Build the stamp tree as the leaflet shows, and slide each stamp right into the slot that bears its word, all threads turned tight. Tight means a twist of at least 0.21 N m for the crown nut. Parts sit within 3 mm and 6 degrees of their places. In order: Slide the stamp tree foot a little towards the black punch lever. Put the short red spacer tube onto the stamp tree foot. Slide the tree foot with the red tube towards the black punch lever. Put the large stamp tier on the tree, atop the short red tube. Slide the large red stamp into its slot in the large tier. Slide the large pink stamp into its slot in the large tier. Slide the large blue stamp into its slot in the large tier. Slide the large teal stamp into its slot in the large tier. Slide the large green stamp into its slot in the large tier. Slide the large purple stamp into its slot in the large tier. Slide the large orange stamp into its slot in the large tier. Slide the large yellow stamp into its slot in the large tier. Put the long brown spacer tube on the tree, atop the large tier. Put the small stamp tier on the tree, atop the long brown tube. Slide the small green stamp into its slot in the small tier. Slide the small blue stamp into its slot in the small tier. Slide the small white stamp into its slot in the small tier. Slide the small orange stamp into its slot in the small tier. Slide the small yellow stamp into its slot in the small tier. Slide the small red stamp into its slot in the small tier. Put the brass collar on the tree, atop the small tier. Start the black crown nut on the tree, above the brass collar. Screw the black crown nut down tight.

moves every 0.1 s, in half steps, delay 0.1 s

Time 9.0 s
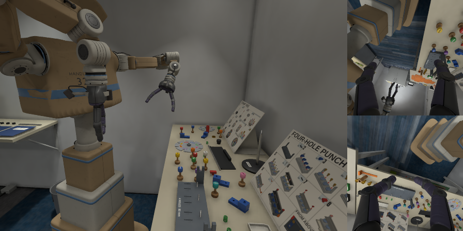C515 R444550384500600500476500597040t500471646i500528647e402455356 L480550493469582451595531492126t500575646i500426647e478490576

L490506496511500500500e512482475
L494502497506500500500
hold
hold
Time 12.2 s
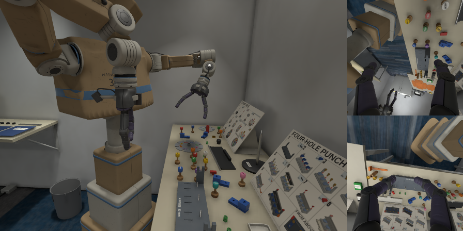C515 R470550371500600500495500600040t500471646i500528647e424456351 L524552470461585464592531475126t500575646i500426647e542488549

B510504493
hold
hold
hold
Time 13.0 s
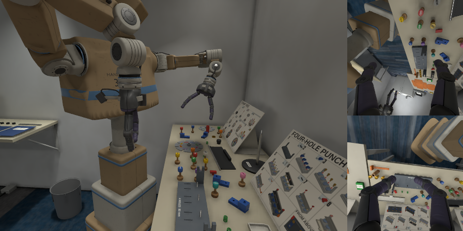C515 R472550370500600500497500600040t500471646i500528647e425456350 L528552468461585465591531474126t500575646i500426647e546488547

hold
hold
hold
L514512502489490465500t500489500i500511500
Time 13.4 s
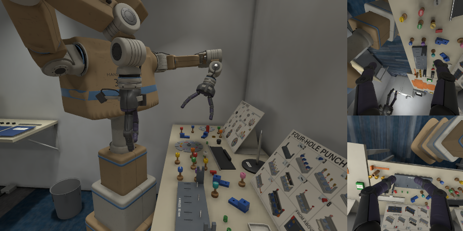C515 R471550370500600500497500600040t500471646i500528647e425456350 L528552468461585465591531474126t500575646i500426647e545488547

L531528504478478439500t500488500i500512500
L553540505480464451500t500489500i500511500
L575554504486454479500t500493499i500510499
L593566502490448496500t500494500i500511500
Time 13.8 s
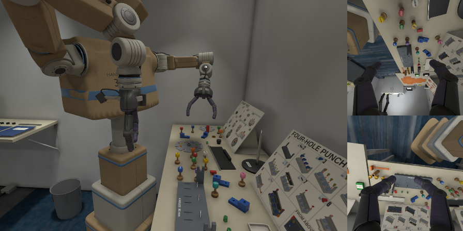C515 R471550370501600500497500600040t500471646i500528647e425456350 L537559468494587451599501490107t500562646i500439647e542493556

L598570503490448499500t500494500i500511500
L598572503490446496500t500494500i500512500
L596572504491446495500t500493500i500512500
L595572503491444495500t500493500i500512500e505536483
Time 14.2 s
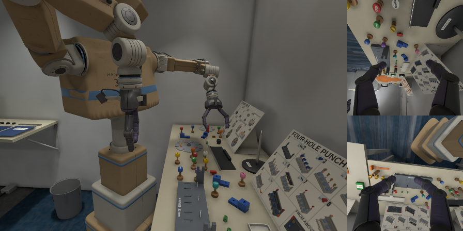C515 R472550370500600500497500600040t500471646i500528647e425457350 L555572468511584447598501522088t500555646i500451647e541500558

L596570502490444493500t500492500i500512500
L596570502491446492500t500492500i500512500
L598572503491446492500t500492500i500511500
L595570500493446490500t500492500i500505500
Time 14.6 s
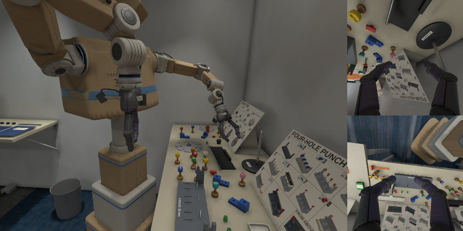C515 R471550370501600500497500600040t500471646i500528647e425457350 L577587468534580451582501557064t500545646i500465647e542508553

L596572502493444490500t500489500i500504500
L596572499495444490500t500488500
L593568499495446490500t500498500i500507499
L582564499495452490500t500492498i500517496
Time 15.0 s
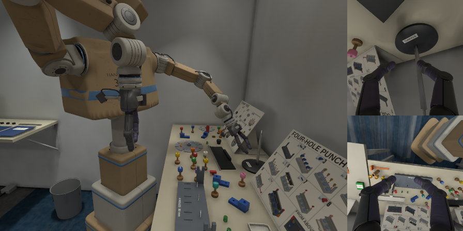C515 R472550370501600500497500600040t500471646i500528647e425456350 L598603468554576464555501584045t500533646i500471647e543520540

L568558500498460490500t500496499i500504499
L547542499498472493500t500497500i500495501
L523524502500484494500
L509512502500492497500
